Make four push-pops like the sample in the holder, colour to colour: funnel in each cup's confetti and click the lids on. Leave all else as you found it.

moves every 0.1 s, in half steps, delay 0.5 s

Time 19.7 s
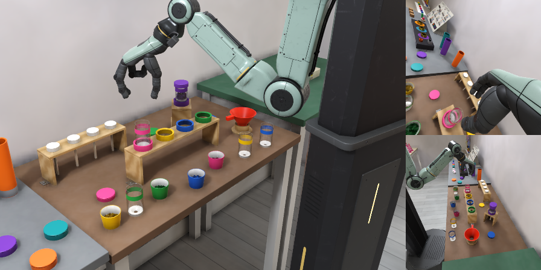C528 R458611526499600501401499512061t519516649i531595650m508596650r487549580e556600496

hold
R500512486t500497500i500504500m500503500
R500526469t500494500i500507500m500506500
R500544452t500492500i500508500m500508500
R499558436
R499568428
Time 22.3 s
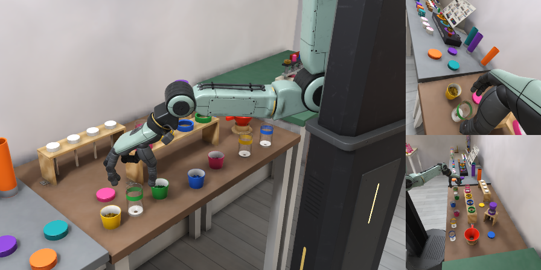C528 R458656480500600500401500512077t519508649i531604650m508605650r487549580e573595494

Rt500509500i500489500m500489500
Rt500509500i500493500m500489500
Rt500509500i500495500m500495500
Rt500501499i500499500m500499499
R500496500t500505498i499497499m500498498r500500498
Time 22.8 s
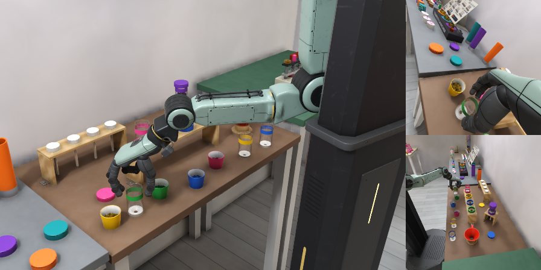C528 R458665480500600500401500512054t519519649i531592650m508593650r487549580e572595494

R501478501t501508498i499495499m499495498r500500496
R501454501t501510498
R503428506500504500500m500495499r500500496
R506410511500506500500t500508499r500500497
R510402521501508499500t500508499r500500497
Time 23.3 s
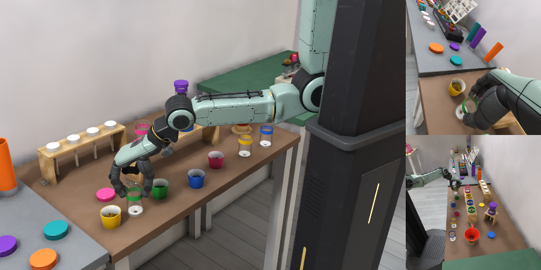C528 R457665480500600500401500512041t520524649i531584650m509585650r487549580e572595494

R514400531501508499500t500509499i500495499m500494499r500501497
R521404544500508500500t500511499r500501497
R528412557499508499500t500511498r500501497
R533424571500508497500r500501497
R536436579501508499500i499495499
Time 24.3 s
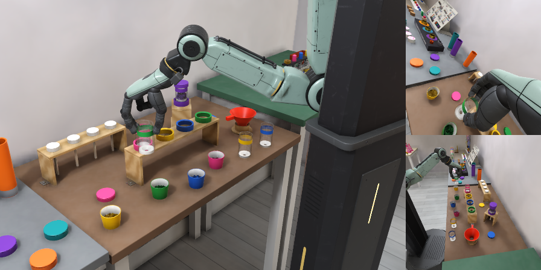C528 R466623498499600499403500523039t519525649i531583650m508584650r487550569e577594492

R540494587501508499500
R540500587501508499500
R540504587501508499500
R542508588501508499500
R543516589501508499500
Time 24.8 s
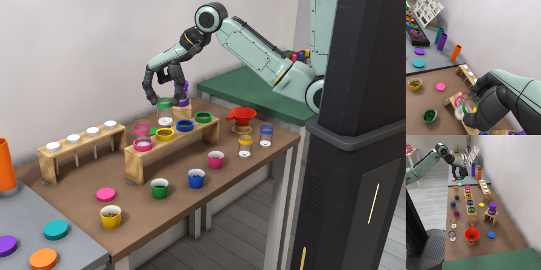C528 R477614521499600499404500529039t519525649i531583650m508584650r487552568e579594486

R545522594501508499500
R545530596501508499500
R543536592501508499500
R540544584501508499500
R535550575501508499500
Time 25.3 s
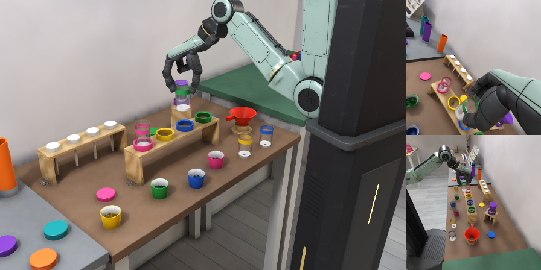C528 R489615545499600499407500536039t519525649i531583650m508584650r487552568e573595483

R525548551503506497500
R511540526
R503522509503502500500
hold
hold
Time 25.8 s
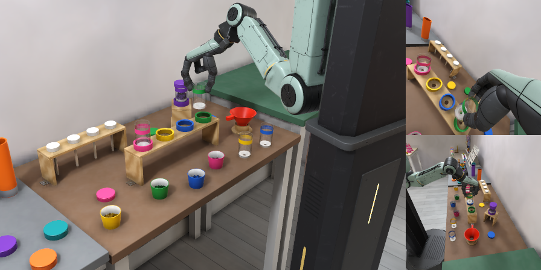C528 R501625570500600499410500543039t519525649i531583650m508584650r487552568e565595488

hold
R500502500
hold
hold
hold
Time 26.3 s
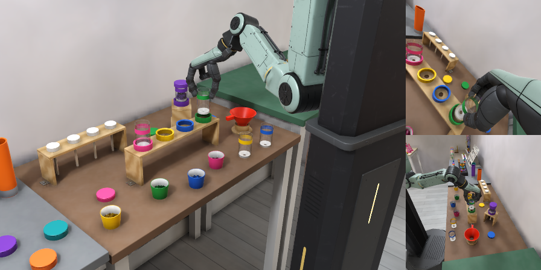C528 R503632576500600500411500545039t519525649i531583650m508584650r487552568e564595490

R501508499
R501516499
R501518499500500503500
R500516500
R500514500
R500516500t501510499m499494498
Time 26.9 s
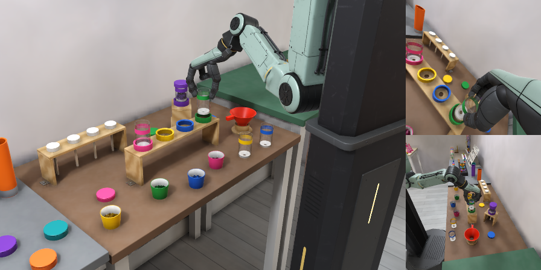C528 R503632576500600500411500545039t519525649i531583650m508584650r487552568e564595489

R500514500
R500512500
R500508500
hold
hold
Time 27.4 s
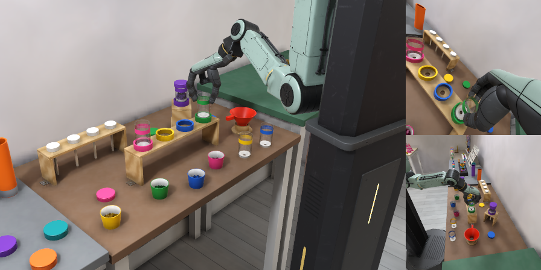C528 R503636575499600500411499545039t519526648i531583650m508584650r487552568e565595488

Rt500505499i500498499m500497499
Rt500501500i500499500m500499500
Rt500499500i500501500m500501500
hold
Rt500499500i500501500m500501500
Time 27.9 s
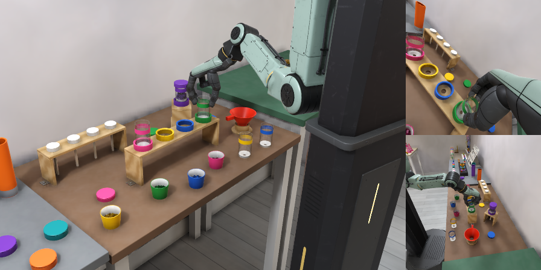C528 R503639575499600500411499545039t520525649i531583650m508584650r487552568e565595487

R500498500t500499500i500502500m500501500
R500480500t500495500i500505500m500506500r500500501
R504460501t500493500i500509500m500509500r500498505
R523444503500502500500t500491500i500511500m500511500r500499506
R547438505499506499500t500491500i500511500m500510500r500499506
R573462506499506499500t500490500i500511500m500510500r500499506
R595494508500506500500t500494500r500498505
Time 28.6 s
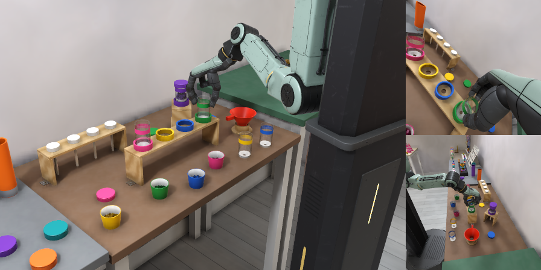C528 R503638575499600500411499545044t519523649i531585650m508586650r487552568e565595487

R605518509500508497500r500499504
R603532508500508497500
R600540508499508499500
R598548508499508499500
R592556508500508497500
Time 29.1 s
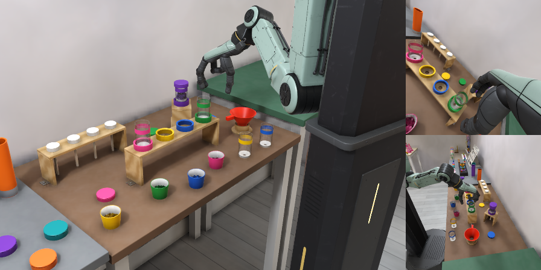C528 R516626577499600500412499548074t519509649i531602650m508602650r487549577e564595487

R588564506499508496500
R576572506499506496500
R561576505500506497500
R538564502500506497500
R518546502
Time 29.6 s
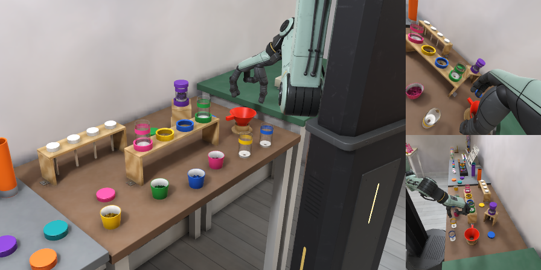C528 R544636579498600500416498555077t519508649i531604650m508604650r487549579e562595483

R506524500
R500508500
hold
R500500500
hold
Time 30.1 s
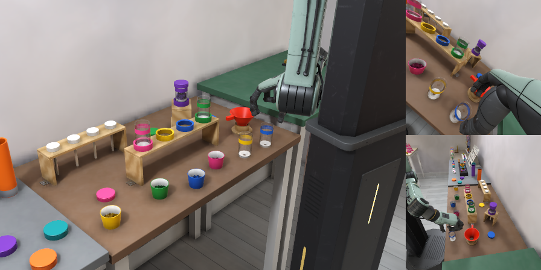C528 R560654580499600500420500559077t519508649i531604650m508604650r487549579e560595485

hold
R496522499t500503500i500497500m500496500
R493544499500502500500t500506500i500493500m500493500
R496542499t500509500i500490500m500490500
R499530499t500510500i500490500m500490500
R500516500t500510500i500490500m500489500
Rt500509500i500489500m500489500
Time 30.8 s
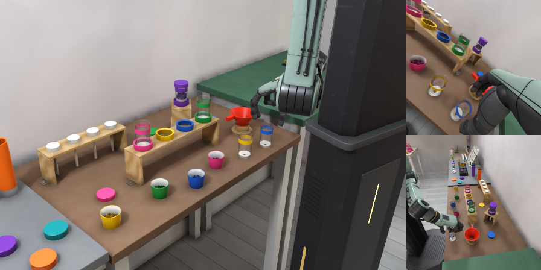C528 R560656580500600500420500559077t519508649i531604650m508604650r487549579e560595485

Rt500509500i500489500m500494500
Rt500510500i500494500m501494500
Rt500500499i499499499m500498499
R500496500t501503499i499498499m500496498r500500499
R500480500t501507498i499496499m500494498r500500496
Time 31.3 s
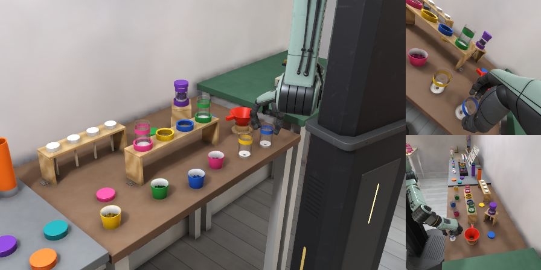C528 R559665580500600500420500560052t519519649i531591650m508591650r487549579e560595485

R499458499500498500500t501509499m500496499
R490434496500496500500t500507499i500497500m500497499r500500496
R480416494500496500500r500500497
R468410490500496500500t500508498m500496498r500500497
R453410487500496500500t500509499i499496499m500495499r500501497
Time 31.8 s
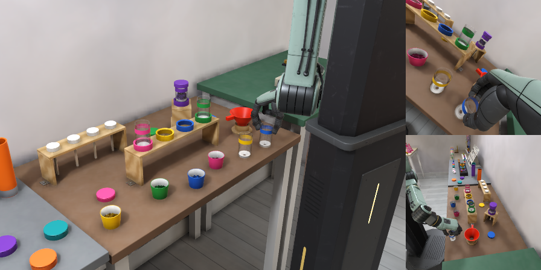C528 R559665580500600500420500560040t519524649i531583650m508584650r487549579e560595485

R442414484499494501500r500501497
R434422481499494501500t500509499m500495499r500501497
R427428480499496501500r500501497
R421434477499496501500
R415444474499494501500
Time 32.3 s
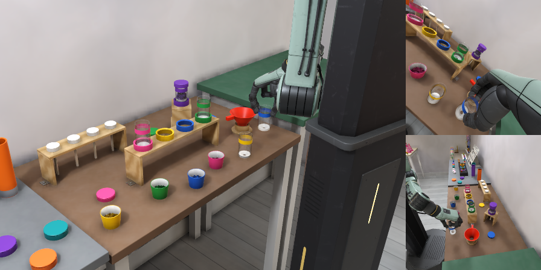C528 R555646579501600501418500558039t520525649i531583650m508583650r487549573e560595482

R411452472500494503500r500501499
R410458474500496503500
R408466475500496503500
R407480474500494503500
R404492474499494501500
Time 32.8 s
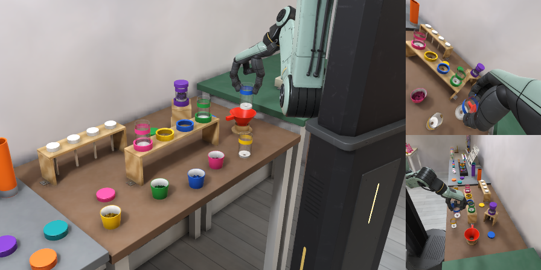C528 R537624573501600500416501554039t519525649i531583650m508583650r487550569e562595480

R404510474499496501500
R407530474500496503500
R424554477500494503500
R448572484500494503500
R472570491
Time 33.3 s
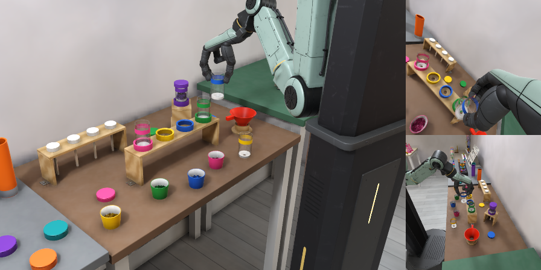C528 R512614566501600501413501550039t519525649i531583650m508583650r487551568e566595483

R489554497500498503500
R496530499
hold
hold
hold
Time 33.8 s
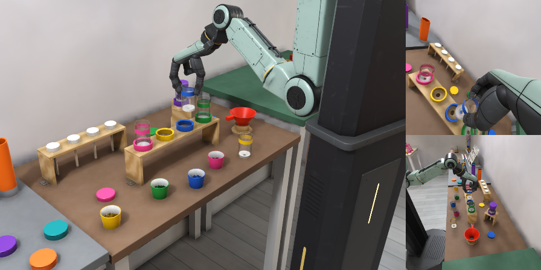C528 R490624559501600500411501546039t519525649i531583650m508583650r487551568e568595486

hold
R500510500499500499500
R500520500496500499500
R500518500
R500516500
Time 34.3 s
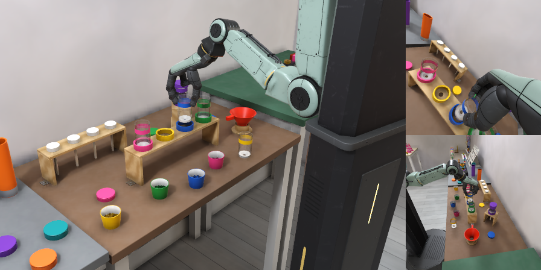C528 R488632559500600500411500545039t519525649i531583650m508583650r487551568e569595484

R500516500
R500514500
R500514500
R500514500
hold
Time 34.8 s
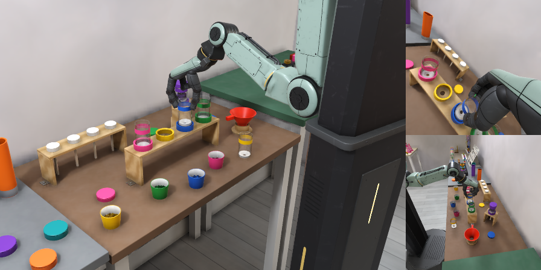C528 R488635559501600498411502545039t519525649i531583650m508583650r487551568e569595485

hold
Rt500507498i500497499m500497499
Rt500502500i500499500m500499500
Rt500499500i500501500m500501500
hold
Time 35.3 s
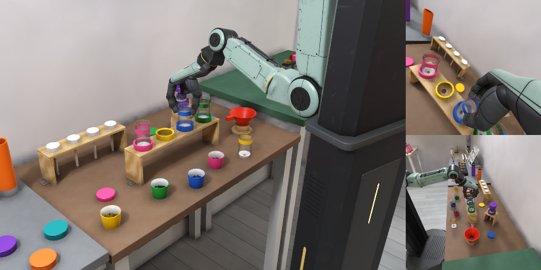C528 R488639559501600498411502545039t519525649i531583650m508583650r487551568e569595484

Ri500501500m500501500
R500498500t500499500i500501500m500501500
R500480500t500497500i500503500m500503500
R503460500500498500500t500494500i500508500m500508500r500499503
R518440502500492500500t500492500i500510500m500510500r500498507
R541432502500486500500t500491500i500511500m500511500r500497508
R568452503500482500500t500490500i500511500m500511500r500499507
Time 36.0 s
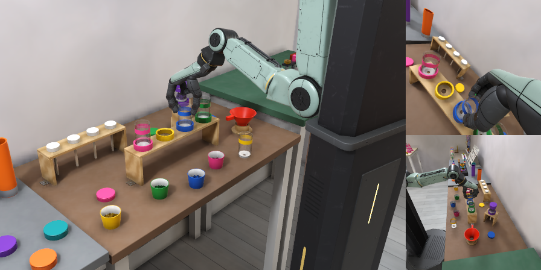C528 R488639559501600498411502545042t519523649i531584650m508584650r487551568e569595484

R588482503500480500500t500492500i500509500m500509500r500499505
R595504502500480500500t500496500r500500503
R595518502499480499500
R593532503500478497500i500501500r500500501
R592546505500478497500
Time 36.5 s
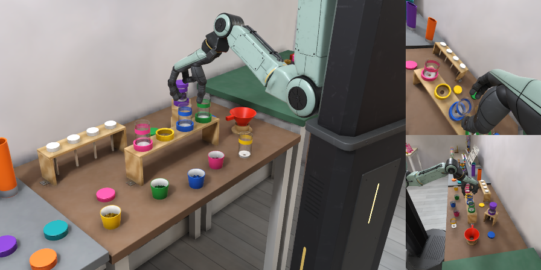C528 R492627559500600499408501540061t519515649i531595650m508595650r487549574e568595484

R588560503500478497500
R581570502500478497500
R566578502499478499500
R548586503499480499500
R530576502501484499500
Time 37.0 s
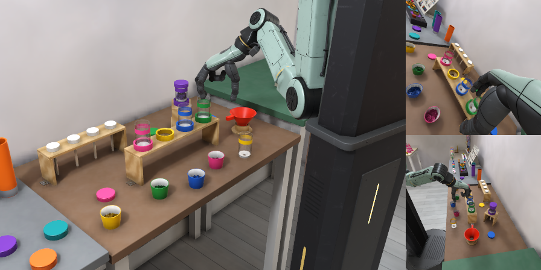C528 R518628560500600500402500521077t519508649i531604650m508604650r487548579e566594478

R514556500501488499500
R506534500500492497500
R501512499
hold
hold
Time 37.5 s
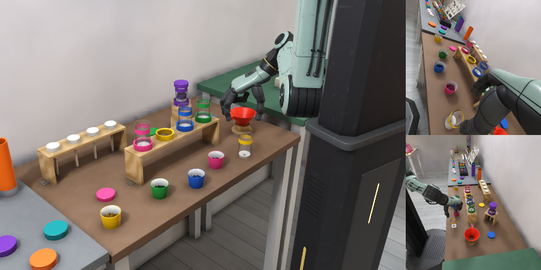C528 R537648561499600499400499501077t519508649i531604650m508604650r487548580e562595481

hold
R500524500t500501500i500498500m500498500
R501544499t500505500i500495500m500494500
R500542500t500508500i500492500m500491500
R500530500t500510500i500490500m500490500
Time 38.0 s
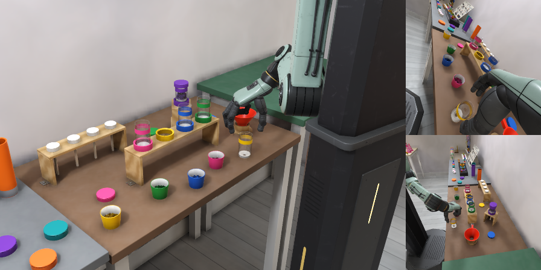C528 R539656561500600500400500494077t519508649i531604650m508604650r487548580e562595482

R500514500t500510500i500489500m500489500
R500504500t500510500i500489500m500489500
Rt500509500i500489500m500489500
Rt500510500i500495500m500494500
Rt500499500m500498500
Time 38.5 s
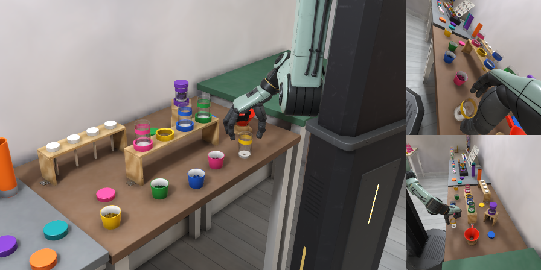C528 R539663561500600500400500494067t519512649i531599650m508599650r487548580e562595483

R500496500t500503499i500499500m500498499r500500499
R500480500t501506498i499496499m500495498r500500497
R499460499t501510498i499495499m500495498r500500496
R492438497501502501500
R484418496500504500500t500511498i500494499m500493498r500500497
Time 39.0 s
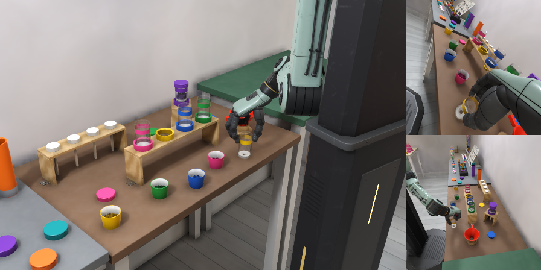C528 R539665561500600500400500494040t519525649i531584650m508584651r487548580e562595483

R473410493500506500500r500500497
R459410490r500500497
R448416487499504501500i499495499r500501497
R439422484499506501500r500501497
R434428481
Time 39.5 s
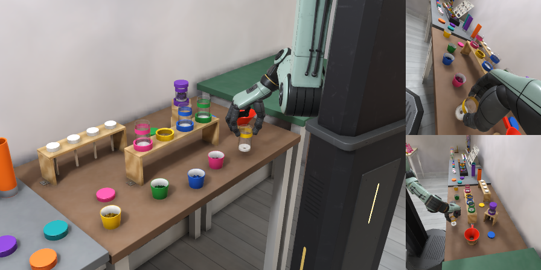C528 R538657560500600501400500495039t520525649i531583650m508583650r487548576e562595481

R427434480499504501500r500501497
R421440480499506501500
R417448478
R412456477500504503500r500502499
R408464475500506503500
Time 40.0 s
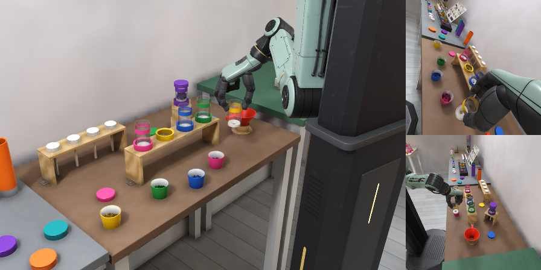C528 R527633557500600501400500500038t519525649i531582650m508583650r487549571e564595479

R404478474500506503500
R404492474500504503500
R407514477500504503500
R414538478500504503500
R435560483500504503500
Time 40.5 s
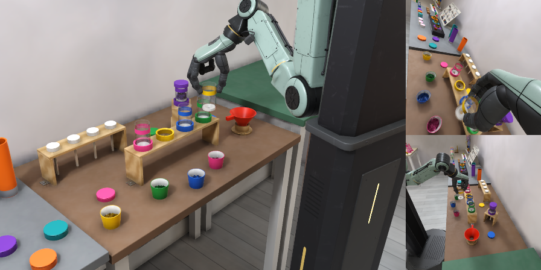C528 R505617551501600501400501504038t519525649i531582650m508583650r487551568e567595483

R458572488500504503500
R479564493500504503500
R493546499
R497526500500502503500
hold
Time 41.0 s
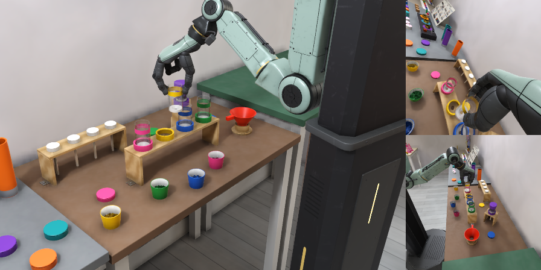C528 R479618544501600501400501509038t519525649i531582650m508583650r487552568e565595491

R500500500
hold
hold
R500510500497500500500
R500518500496500499500
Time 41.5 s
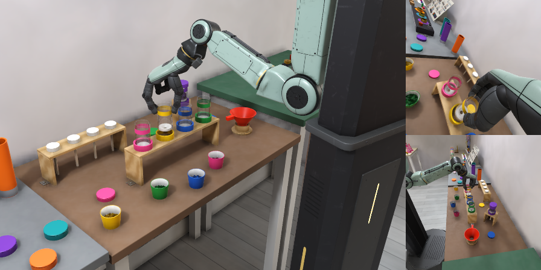C528 R473632542500600500401500512038t519525649i531582650m508583650r487552568e567595489

R500518503
R500516503
R500514500
R501516499
R500514500
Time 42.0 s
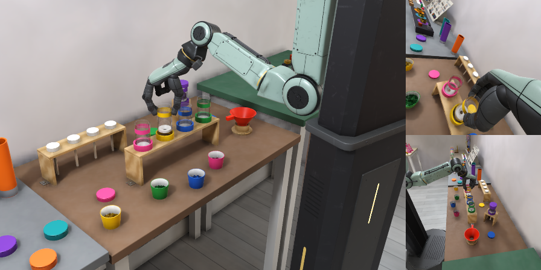C528 R473633542500600499401500512038t519525649i531582650m508583650r487552568e567595489

R500512500
R500508500
hold
hold
Rt501508499i500496499m500496499
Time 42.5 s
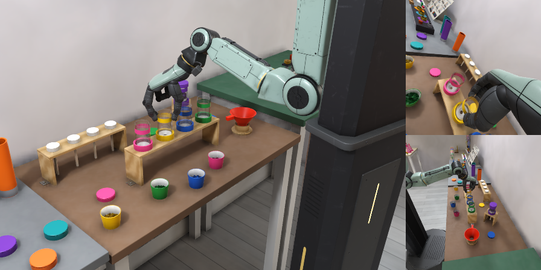C528 R473638542500600498401501512038t519525649i531582650m508583650r487552568e567595489

Rt500503500i500499500m500498500
Rt500499500i500501500m500501500
hold
Ri500501500m500501500
R500498500t500499500i500501500m500501500
R500482500t500497500i500503500m500503500
R497462500t500493500i500508500m500509500r500498503
R479446496t500491500i500511500m500511500r500499506
R459440490t500490500i500512500m500512500r500499506
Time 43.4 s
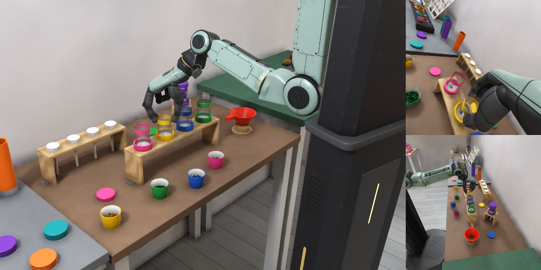C528 R473639542500600498401500512041t519523649i531583650m508584650r487552568e567595488

R431456484i500509500m500508500r500499507
R408480478t500497500r500498505
R400496475r500498505
R398506474t500501500
R400512475
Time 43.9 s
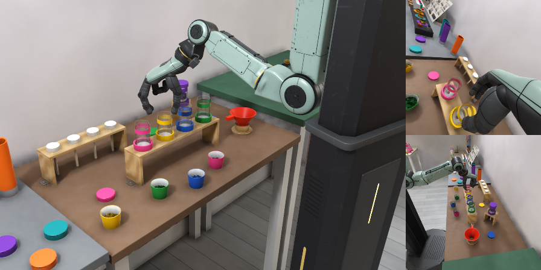C528 R470630541500600499401500512059t519515649i531593650m508594650r487551572e565595490

R401516477
R401520477503500503500
R400524475
R403526475
R404530477
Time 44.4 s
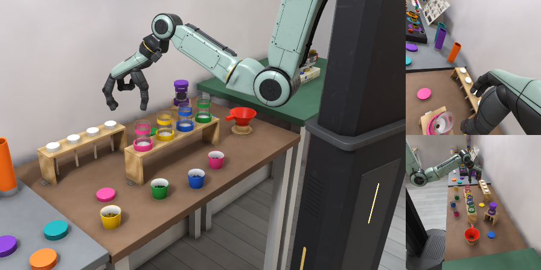C528 R444627535501600498401502512070t519511649i531600650m508600650r487548580e550594499

R407534477
R408538478
R418540480
R428542481
R449540488
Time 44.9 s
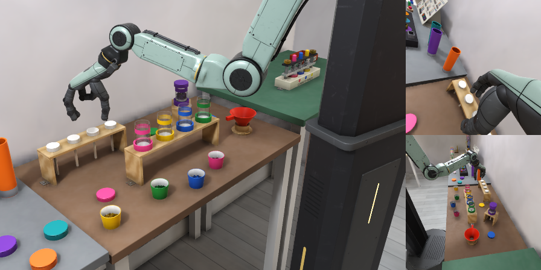C528 R417633528501600500401501512069t519512649i531600650m508600650r487548580e530589504

R470536496
R487526498
hold
R501504501501500501500
hold
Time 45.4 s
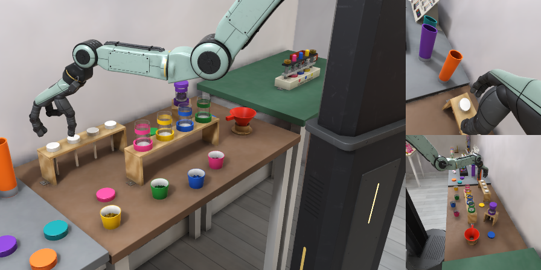C528 R394644522501600499401501512069t519512649i531600650m508600650r487548580e509579505

hold
R501514501t500501500m500499500
R503528503t500504500i499496500m500495500
R501528501t500508500i499493500m500492500
R500520500t500510500i500490500m500490500
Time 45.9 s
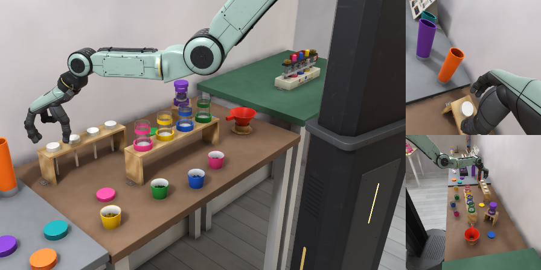C528 R391648522500600500401500512069t519512649i531600650m508600650r487548580e504576505

Rt500511500i500489500m500490500
R500502500t500510500i500489500m500489500
Rt500510500i500489500m500493500
Rt500510500i500494500m500502500
Rt500504500i500494500
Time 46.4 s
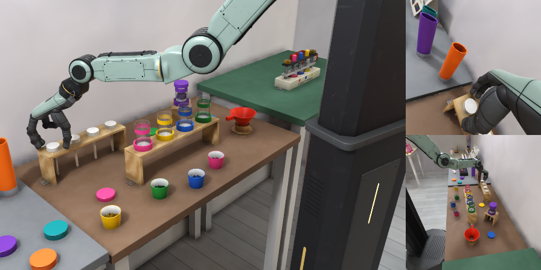C528 R391653522500600500401500512058t519517649i530595650m508594650r487548580e503575505

R499498501t501502499i500497499m500496499
R499482501t501509497i499493498m500489498r500501497
R500460500t502518495i498490497m499487497r500500496
R501434501t502517496m499492498
R503414500t502517496r500500497
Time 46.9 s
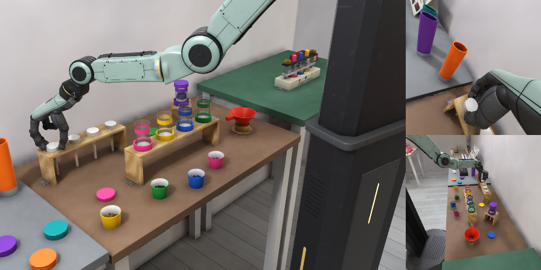C528 R391654522500600500401500512034t519530649i531581651m508586650r487548580e503575506

R503408500t502519495i499490497m500492497r500500497
R508416500r500500497
R535436502499502499500r500501497
R565452503499504499500r500501497
R583458505500506500500
